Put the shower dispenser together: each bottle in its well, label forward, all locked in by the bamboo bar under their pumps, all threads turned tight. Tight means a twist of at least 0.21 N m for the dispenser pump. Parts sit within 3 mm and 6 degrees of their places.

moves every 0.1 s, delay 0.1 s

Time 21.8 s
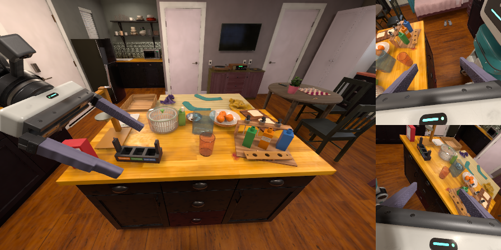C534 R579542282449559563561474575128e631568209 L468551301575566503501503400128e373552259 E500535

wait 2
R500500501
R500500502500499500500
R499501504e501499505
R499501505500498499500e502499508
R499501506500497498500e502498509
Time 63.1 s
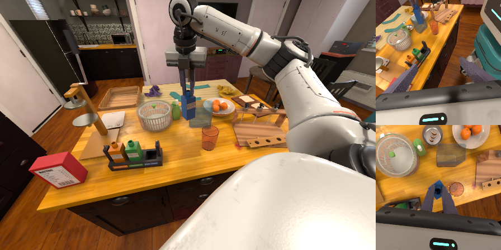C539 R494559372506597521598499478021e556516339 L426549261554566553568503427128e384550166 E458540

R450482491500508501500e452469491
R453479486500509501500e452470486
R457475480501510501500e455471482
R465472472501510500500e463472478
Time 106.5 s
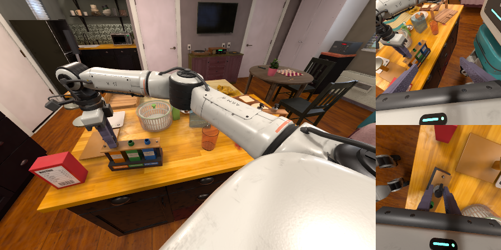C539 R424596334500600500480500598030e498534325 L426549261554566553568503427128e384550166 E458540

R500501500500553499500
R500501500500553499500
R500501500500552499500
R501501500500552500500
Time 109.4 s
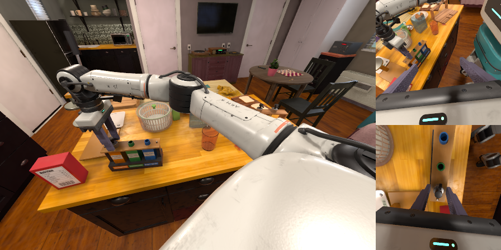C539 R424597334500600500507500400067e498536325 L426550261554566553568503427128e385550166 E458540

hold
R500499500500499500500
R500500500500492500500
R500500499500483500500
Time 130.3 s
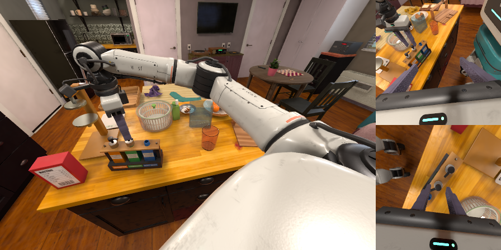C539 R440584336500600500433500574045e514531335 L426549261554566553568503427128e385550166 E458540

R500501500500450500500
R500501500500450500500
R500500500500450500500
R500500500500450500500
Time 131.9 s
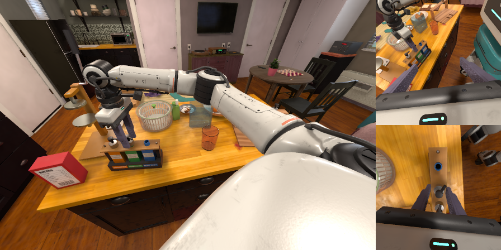C539 R440596336500600500494500400045e515537336 L426549261554566553568503427128e385550166 E458540

hold
hold
R500500500500500500479
hold
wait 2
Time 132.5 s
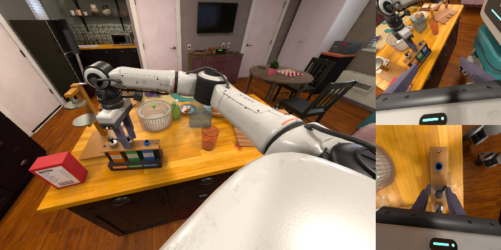C539 R440596336500600500494500400039e515537336 L426549261554566553568503427128e385550166 E458540

hold
hold
R500500499500506500500
R500500499500516500493
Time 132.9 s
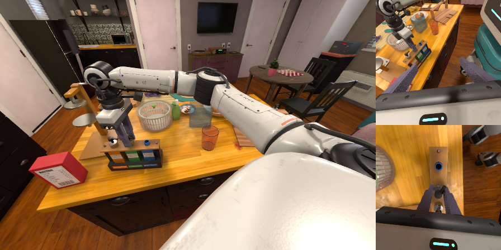C539 R440596336500600500491500400030e515537336 L426549261554566553568503427128e385550166 E458540

R500500499500527500504
R500500499500538500500
R500500500500546500500
R500500500500552500500
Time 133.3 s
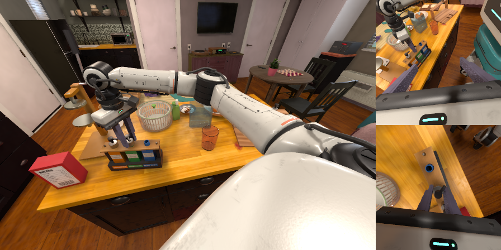C539 R440596335500600500441500419030e515537336 L426549261554566553568503427128e385550166 E458540

R500500500500555500500
R500500500500555500500
R500501500500555500500
R500501500500555500500e502497500
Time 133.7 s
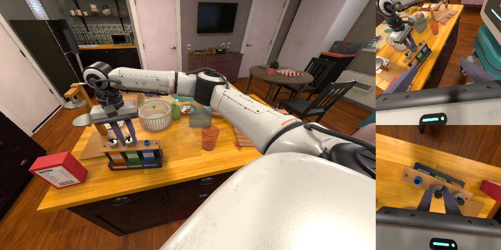C539 R440596335500600500401500488030e515538336 L426549261554566553568503427128e385550166 E458540

R500501500500555500500
R500501501500555500500
R501501500500555500500
R501501500500555500500
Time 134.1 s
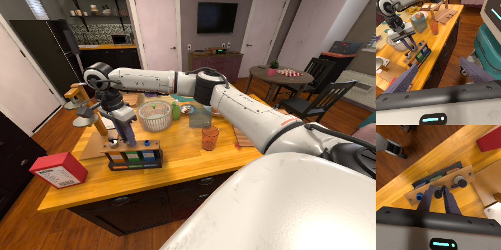C539 R440596335500600500424500564030e515537336 L426549261554566553568503427128e385550166 E458540

R501501500500555500500
R501501500500555500500
R501501500500555500500
R501501500500556499500
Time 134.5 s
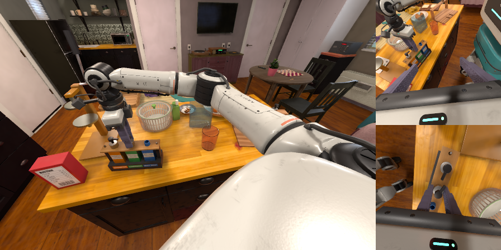C539 R440596335499600500495500600030e515538336 L426549261554566553568503427128e385550166 E458540

R500501500500556499500
R501501500500555499500
R501501500500555500500
R501501500500555500500
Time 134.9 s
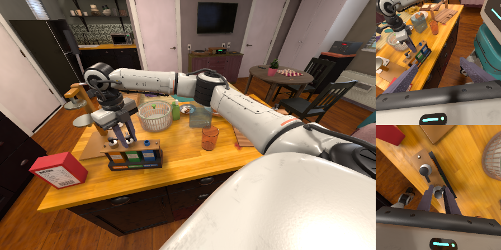C539 R440596335500600500571500571030e515538336 L426549261554566553568503427128e385550166 E458540

R501501500500555499500
R500501499500555499500
R500501499500555500500
R501501499500555500500
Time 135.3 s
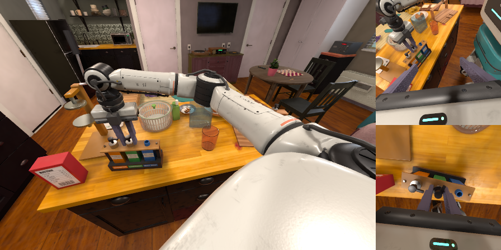C539 R440597335500600501600500496030e515539336 L426549261554566553568503427128e385550166 E458540

R500501500499555500500
R500501500499555500500
R500501499499553500500
R500501499500550500500
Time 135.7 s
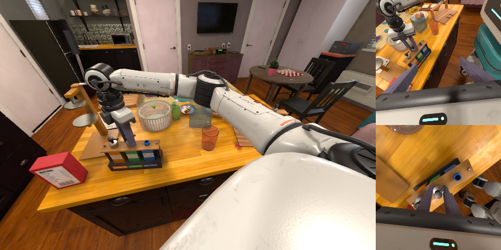C539 R440597335500600500566500425030e515539336 L426549261554566553568503427128e385550166 E458540

R500501499500542500500
R500501500499530500500
R499501500499521500500e495518497
R499501500500512500500e495523496
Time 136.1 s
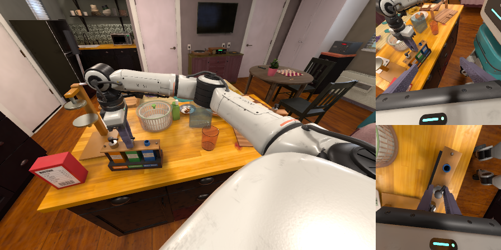C539 R440597335500600500523500403030e514542335 L426549261554566553568503427128e385550166 E458540

hold
R500501500
hold
R500501500500500500515
hold
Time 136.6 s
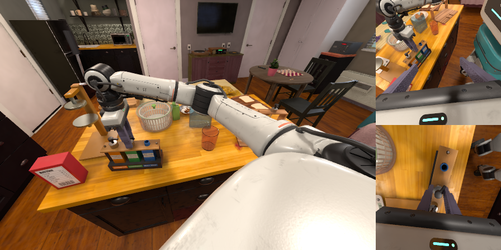C539 R440597335500600501519500402030e514545335 L426549261554566553568503427128e385550166 E458540

hold
hold
R500498500500499500500
R500489500500492500500
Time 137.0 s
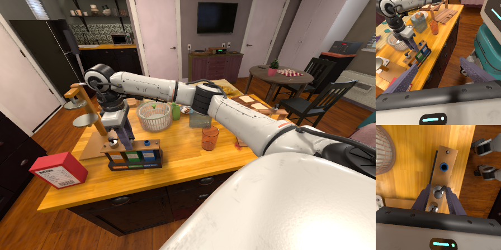C539 R440597335500600500519500402045e514545335 L426549261554566553568503427128e385550166 E458540

R500479500500485500500
R500474500500481500500
R500475500500479500500e499478501
R500484500500472500500e501478501 Le500499498
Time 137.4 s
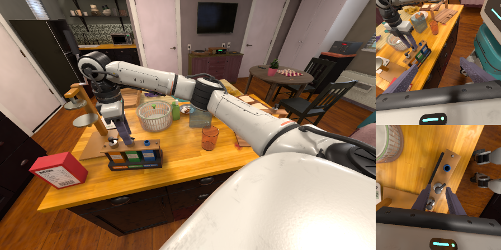C539 R440587335500600500544500410045e513539335 L426549261554566553568503427128e385550166 E458540

R500494500500463500500e503481501
R500500500500455500500
R500500501500449500500
R500500500500447500500
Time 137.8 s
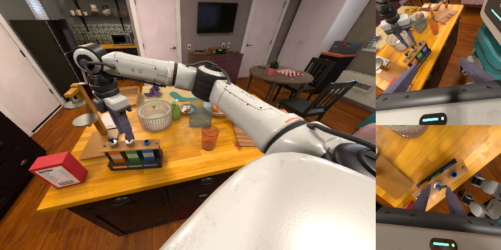C539 R440585335500600500590500455045e514533335 L426549261554566553568503427128e385550166 E458540

R500500500500447500500
R500500500500447500500
R500500500500447500500
R500500500500447500500
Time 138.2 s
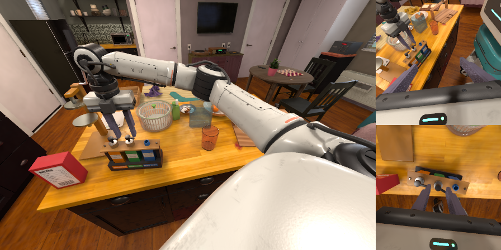C539 R440585335500600500594500533045e514533335 L426549261554566553568503427128e385550166 E458540

R500500500500447500500
R500500500500447500500
R500500500500447500500
R500500500500446500500
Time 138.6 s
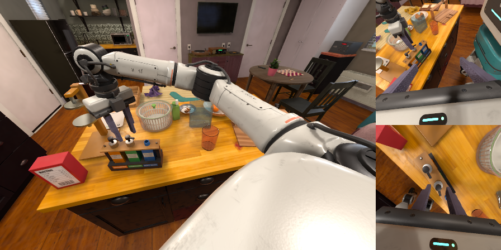C539 R440585335500600500543500590045e514533335 L426549261554566553568503427128e385550166 E458540

R500500500500446500500
R500500500500447500500
R500500500500447500500
R500500501500447500500
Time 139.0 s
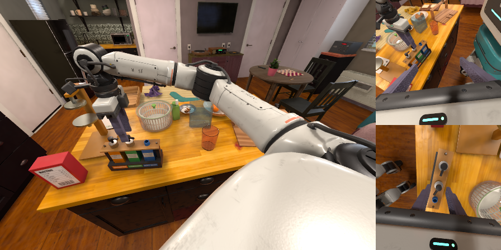C539 R440585335500600500465500593045e514533335 L426549261554566553568503427128e385550166 E458540

R500500501500447500500
R500500500500447500500
R500500500500447500500
R500500500500447500500
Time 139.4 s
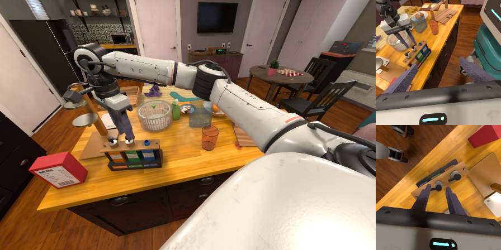C539 R440585335500600500408500540045e514533335 L426549261554566553568503427128e384550166 E458540

R500500500500447500500
R500500500500447500500
R500500500500447500500
R500500500500447500500
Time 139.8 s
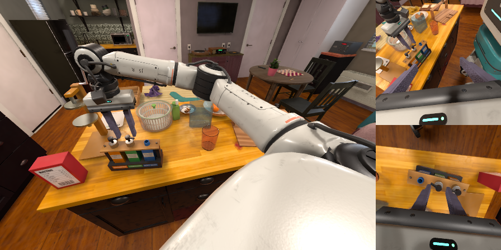C539 R440585335500600500407500463045e514533335 L426549261554566553568503427128e384550166 E458540

R500500500500447500500
R500500500500450500500
R500501500500456500500
R500510500500466500500
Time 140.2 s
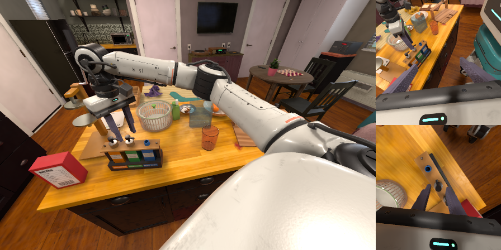C539 R440585335500600500456500410045e514533335 L426549261554566553568503427128e384550166 E458540

R500522500500475500500
R500527500501479500500
R500526500501481500500
R500517499500488500500
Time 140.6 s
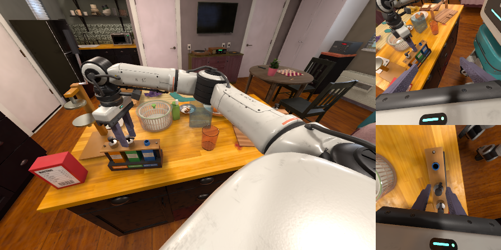C539 R440595335500600500489500401045e515538336 L426549261554566553568503427128e385550166 E458540

hold
R500500500
hold
R500500500500500500479
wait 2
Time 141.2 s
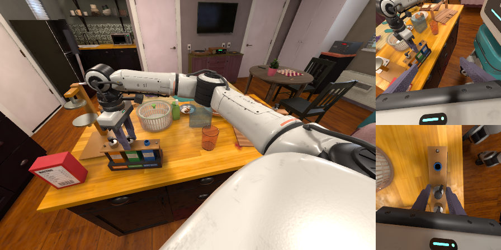C539 R440597335500600500493500400045e515538336 L426549261554566553568503427128e385550166 E458540

hold
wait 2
R500500500500501500493
R500500501500509500504
R500500501500519500500
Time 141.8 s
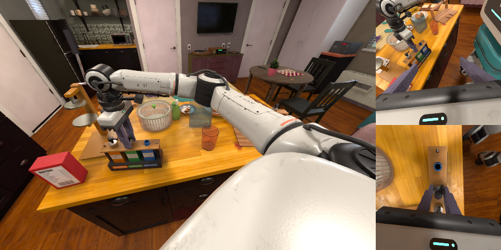C539 R440597335500600500491500400030e515539336 L426549261554566553568503427128e384550166 E458540

R500500501500530500500
R500500501500539500500
R500500501500546500500
R500500501500550499500
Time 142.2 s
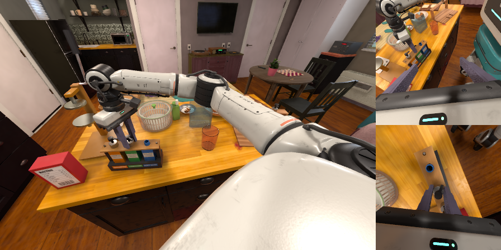C539 R440597335500600500445499416030e515539336 L426549261554566553568503427128e385550166 E458540

R500500501501552499500
R500500500501552500500
R500500500501552500500
R500500501500552500500
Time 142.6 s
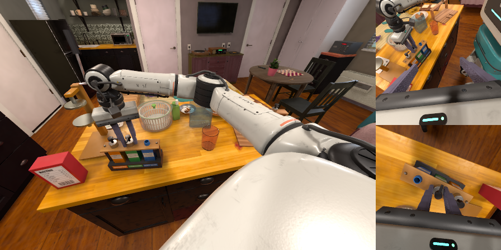C539 R440597335500600500402500479030e515539336 L426549261554566553568503427128e385550166 E458540

R500500501500552500500
R501500500500552500500
R501500500500552500500
R501500500500551500500
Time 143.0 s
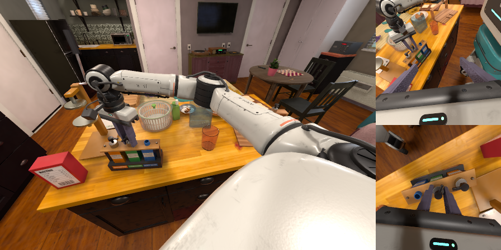C539 R440598336500600500415500553030e515540336 L426549261554566553568503427128e385550166 E458540

R500500500500551499500
R500500500500552499500
R501500500500552500500
R501500500500552500500
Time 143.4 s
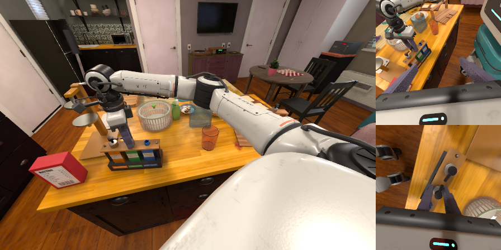C539 R440598336500600500477500597030e515541336 L426549261554566553568503427128e385550166 E458540

R501500500500552500500
R500501500500552500500
R500501500500552500500
R500501500499552500500
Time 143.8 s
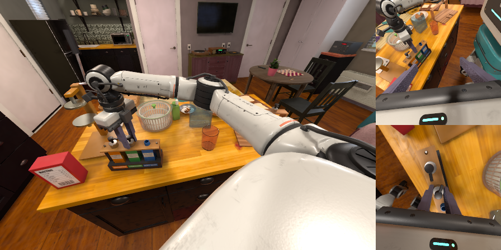C539 R440598336500600500552500586030e515541335 L426549261554566553568503427128e385550166 E458540

R500501500500552500500
R500501499500552500500
R500501499500552500500
R500501500500551500500
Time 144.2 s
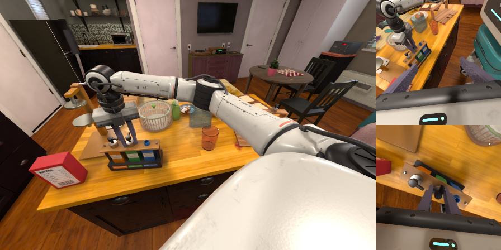C539 R440598336500600500597500524030e514542335 L426549261554566553568503427128e385550166 E458540

R500501500500548500500
R500501500500545500500
R500501500500537500500
R500501500500527500500
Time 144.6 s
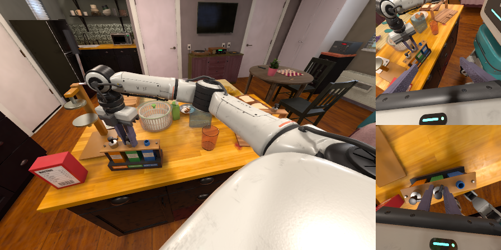C539 R440598336500600500590500457030e514543335 L426549261554566553568503427128e384550166 E458540

R500500500500515500500
hold
R500500500500501500500
hold
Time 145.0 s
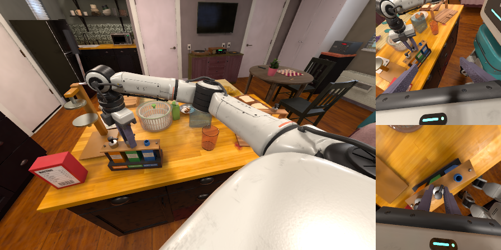C539 R440598336500600500580500440030e514543335 L426549261554566553568503427128e385550166 E458540

R500500500500500500515
hold
hold
hold
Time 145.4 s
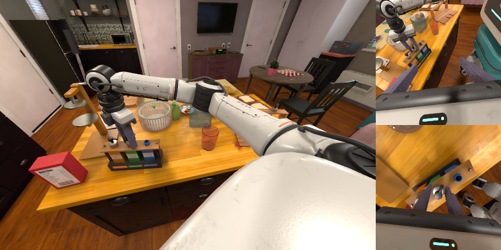C539 R440598336500600500580500440045e514543335 L426549261554566553568503427128e384550166 E458540

R500499500500499500500
R500490500500493500500
R500478500500485500500
R500472500500481500500
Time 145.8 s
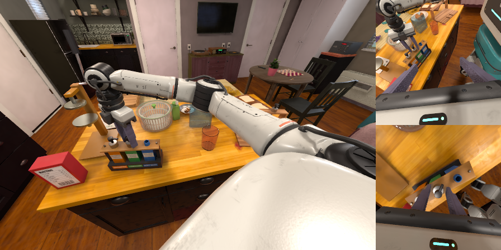C539 R440594336500600500586500449045e514541335 L426549261554566553568503427128e385550166 E458540

R500473500500479500500e499479500 Le500500499
R500483500500472501500e502483501
R500493500500463500500
R500500500500454500500
